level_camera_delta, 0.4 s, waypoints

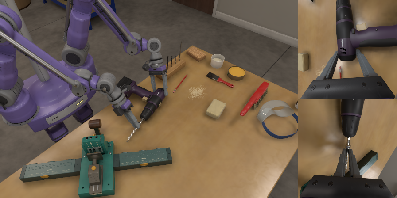R -94 811 576, 42 87 -24, 76 -49 -43, 9. L 21 815 777, 10 88 -47, -83 34 45, 56. Camera 847, -3 74 67, 100 5 0

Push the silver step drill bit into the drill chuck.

R505500508500500500491 L500500500501500501490
